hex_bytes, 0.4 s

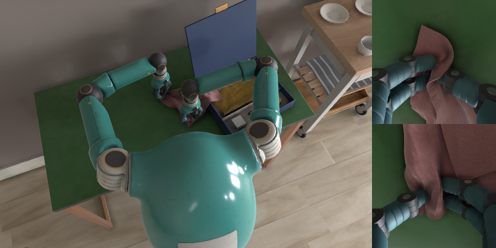R -3 1134 595, 0 100 1, 82 0 58, 14, tips 0 -14 144, 12 15 144, -12 19 145. L -134 1136 727, -1 100 -1, 71 1 70, 0, tips 0 7 142, 12 -6 141, -12 -7 142. Base. Camera 1151, -2 90 45, 100 2 0

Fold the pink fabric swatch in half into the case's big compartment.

7F9802802800800800FFF8008A07BC8007387A780072D79D800800800800800800FFF800800800800800800800800800800800800
